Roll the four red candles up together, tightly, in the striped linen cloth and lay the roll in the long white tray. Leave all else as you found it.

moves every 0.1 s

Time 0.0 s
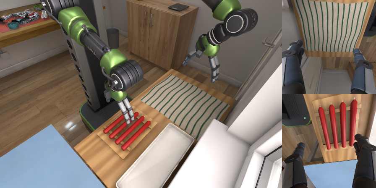C546 R478628347500600500569500427126t500425646i512574647m488574647e434539392 L565602381500600500431500573126t500575645i512426647m488426647e532509432

R499499501t500501500i500499500m500499500 L498498502t500499500i500501500m500501500
R500500497498500498500t500509500i500491500m500491500 L498503500496503499500t500491500i500509500m500509500
R502502490495500494500t500512500i500488500m500488500 L499510496491509499500t500488500i500512500m500512500
R502502484492500491500t500511500i500489500m500489500 L496518495486517499500t500489500i500511500m500511500
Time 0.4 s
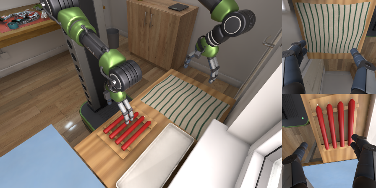C546 R479628345504600497569495427112t500435646i512564647m488564647e433540392 L565605380500600494436505576113t500566646i512436647m488436647e531511434

R499500481491500489500t500510499i500490499m500490499 L492522495483524499500t500489500i500511500m500511500
R491498483492499489500t500511500i500489500m500489500 L485526499480531498500t500489500i500511500m500511500
R483495486493499491500t500511500i500489500m500489500 L481526501478537497500t500489500i500511500m500511500
R475492490494499493500t500512500i500488500m500488500 L476524507477544496500t500489500i500511500m500511500
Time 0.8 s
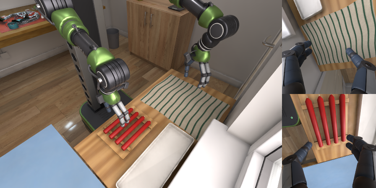C546 R476627339515598487568481429087t500447646i512551647m488551647e427542396 L560613378494596472468525591088t500553646i512448647m488448647e523524443

R471490492495499494500t500511500i500489500m500489500 L472521514477550494500t500489500i500511500m500511500
R468488494495499495500t500511500i500489500m500489500 L467516525479555491500t500499500i500501500m500501500
R466486496495499495500t500511500i500488500m500488500 L463511535482559489500t500492500i500506500m500506500
R465483498494499495500t500512500i500488500m500488500 L461505546486561486500t500497500i500504500m500504500
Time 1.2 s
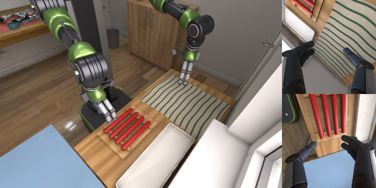C546 R465623337522596482567472431060t500461646i512538647m488538647e418545404 L549619387478588458531547582073t500545646i512455647m488455647e510539462

R464481499494499495500t500512500i500488500m500488500 L461499556490562484500
R465480501494499496500t500512500i500488500m500488500 L464492564495562481500t500495499i500504499m500504499
R465479503494499497500t500502500i500499500m500499500 L469485569500560479500t500485498i500511499m500511499
R467479505494499497500t500509498i500493499m500493499 L476479570504556477500t500495500i500504500m500504500
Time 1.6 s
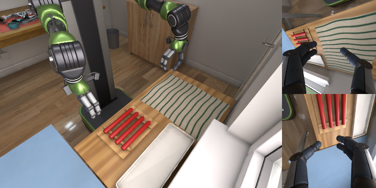C546 R453616337526593475567464435040t500471646i512528647m488528647e410547414 L538616409471591472586538534055t500535645i512463646m488463646e493547487

R469479506494499498500t500505500i500495500m500495500 L483474569507552477500t500504500i500498500m500498500
R472480507495499498500t500508498i500493499m500493499 L489470564509546477500
R475481507496499499500t500516494i500487496m500487496 L494468558510540478500i500496500m500496500
R477484511499500500500t500503499i500497499m500497499 L498469548510533481500t500502500
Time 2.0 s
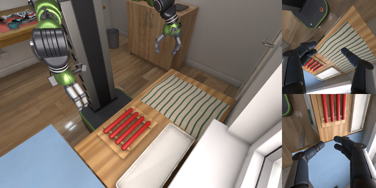C546 R443609340529591471567459438017t500484642i512518645m488518645e405547424 L536606432488599492598511485065t500542645i512460646m488460646e478545508

R479488517503501502500t500507498i500494498m500494498 L500472539509526484500
R484492517504501502500t500492504i500505502m500505502 L501479526506517489500
L501489514504509494500
R496498504 L500496505
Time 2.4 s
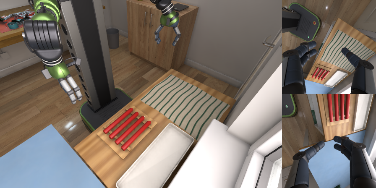C546 R438607345527592473566462436025t500479645i512521646m488521646e403546428 L537600440500600500594500466066t500542645i512460646m488460646e472543517

R499500501501500501500
Rt500499500
hold
hold
hold
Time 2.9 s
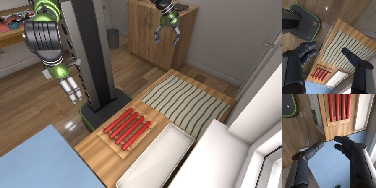C546 R438607345527593474567463435027t500477646i512522646m488522646e404546428 L537600440500600501594500466066t500542645i512460646m488460646e472543518

R499499501 L499499501
R499499502
L499499501
R499500501
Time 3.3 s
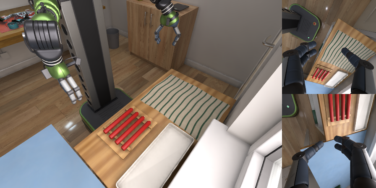C546 R438607345527593474567463435027t500477646i512522646m488522646e403546428 L536600440500600501594500466066t500542645i512460646m488460646e472542518

hold
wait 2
B501501500
B505509502
L500500501 B513521504
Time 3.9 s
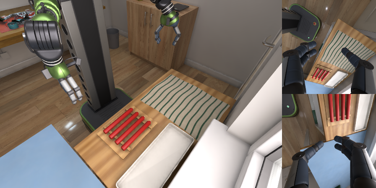C546 R439607345527593474567463436027t500477646i512522646m488522646e405546429 L537599441500600501594500466066t500542645i512460646m488460646e473542518

B522534506
B527542507
B529546508
B527543508
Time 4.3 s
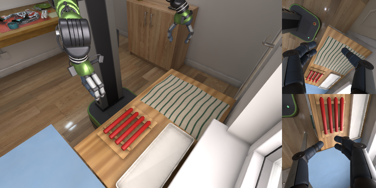C546 R462607350527593475568463437027t500477646i512522646m488522646e425546432 L558600447500600500595500468066t500542645i512460646m488460646e491542523

B523535507
B515523504
B506510502
hold
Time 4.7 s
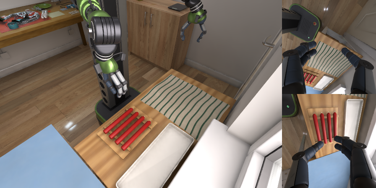C546 R478607353527593475569463438027t500477646i512522646m488522646e439546435 L573600452499600500595501470066t500542645i512460646m488460646e504542527

hold
hold
hold
hold
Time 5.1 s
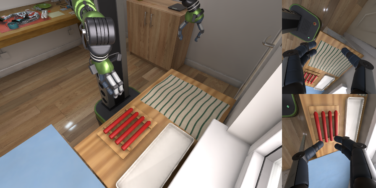C546 R475607352528593475569463438027t500477646i512522646m488522646e438546434 L570599451500600501595500470066t500542645i512460646m488460646e503542526

hold
hold
hold
hold
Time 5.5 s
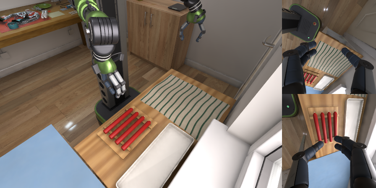C546 R477607352527593475569463438027t500477646i512522646m488522646e439546434 L571600451500600500595500470066t500542645i512460646m488460646e503542526

hold
hold
hold
R500501501 L500502501
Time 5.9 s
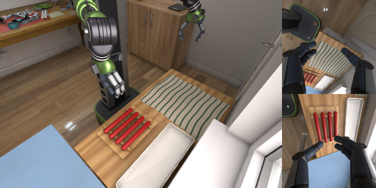C546 R476607352528593475569463438027t500477646i512522646m488522646e439546434 L571600451500600501595500470066t500542645i512460646m488460646e503542526

R500506501e500507500 L500507501e500507500
R499514501e500515500 L499514501e500515500
R499523501e500523500 L499522501e500523500
R499530500e500526500 L499529500e500526500
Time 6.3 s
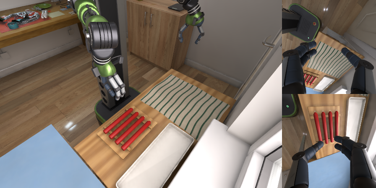C546 R476611352527593475569463438027t500477646i512522646m488522646e439550434 L571604451500600500595500470066t500542645i512460646m488460646e503546526

R500531500e500527500 L500531500e500527500
R500529500e500527500 L500530500e500527500
R500526501e500527500 L500527501e500527500
R500526501e500527500 L499526501e500527500
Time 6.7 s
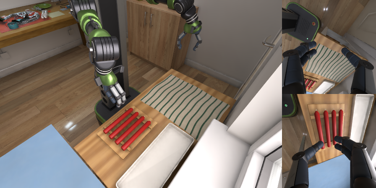C546 R476622352527593475569463438027t500477646i512522646m488522646e439560434 L571615451500600500595500470066t500542645i512460646m488460646e503556526

R499526501e500527500 L499526501e500527500
R499526500e500527500 L499526501e500527500
R499526500e500527500 L500526501e500527500
R500524500e500527500 L500524501e500527500
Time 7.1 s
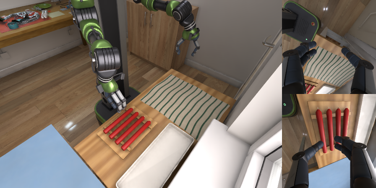C546 R476631352527593475569463438027t500477646i512522646m488522646e439569434 L571624451500600501595500470066t500542645i512460646m488460646e503565526

R500519501e500526500 L500519500e500526500
R500511501 L499511500
hold
hold
